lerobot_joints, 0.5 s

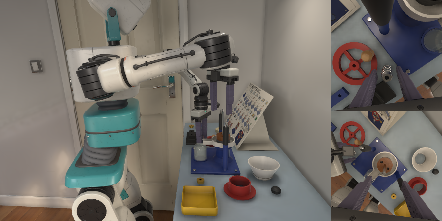R joints 100 10 -90 80 -80 94 -135, 469 -1 246, -1 -1 -100, 43 -90 0, 74. L joints 96 36 -122 105 88 -61 27, 430 177 41, 0 0 -100, -65 -76 0, 47. Torso joints 363. Base. Camera 186 -839 495, 6 96 -27, 99 -8 -6
{"right_j1.pos": 100.4, "right_j2.pos": 10.0, "right_j3.pos": -90.0, "right_j4.pos": 80.4, "right_j5.pos": -79.9, "right_j6.pos": 93.9, "right_j7.pos": -135.0, "right_grip.pos": 58, "left_j1.pos": 96.4, "left_j2.pos": 36.4, "left_j3.pos": -122.5, "left_j4.pos": 104.5, "left_j5.pos": 87.8, "left_j6.pos": -60.8, "left_j7.pos": 26.5, "left_grip.pos": 36, "t1.pos": 363.0, "forward.pos": 0.0, "left.pos": 0.0, "turn_left.pos": 0.0}

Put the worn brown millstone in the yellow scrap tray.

{"right_j1.pos": 90.3, "right_j2.pos": 6.1, "right_j3.pos": -96.4, "right_j4.pos": 75.6, "right_j5.pos": -88.3, "right_j6.pos": 83.8, "right_j7.pos": -140.5, "right_grip.pos": 58, "left_j1.pos": 95.8, "left_j2.pos": 36.2, "left_j3.pos": -122.7, "left_j4.pos": 104.1, "left_j5.pos": 87.3, "left_j6.pos": -60.3, "left_j7.pos": 26.6, "left_grip.pos": 36, "t1.pos": 368.6, "forward.pos": 0.0, "left.pos": 0.0, "turn_left.pos": 0.0}
